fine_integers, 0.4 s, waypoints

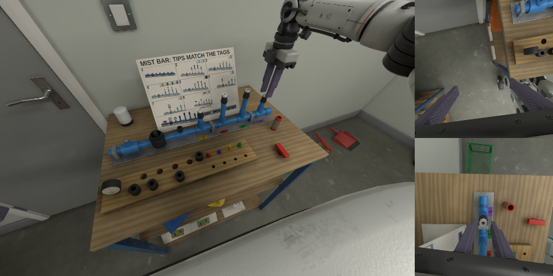R 574 -431 152, 0 0 -100, -100 8 0, 34. L 320 385 189, 0 0 -100, 0 -100 0, 128. Base. Head -18 49. Camera 145 -25 465, 63 -21 -75, -31 -95 0
57437,-43078,15227,21323,-23069,-19,3418,32000,38485,18942,31407,17,-7,12800,0,0,0,-3184,8512

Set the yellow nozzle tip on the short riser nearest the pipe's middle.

52611,-38782,15952,21340,-23058,-19,3018,31992,38479,18936,31405,19,-1,12800,-2,0,0,-3181,8508
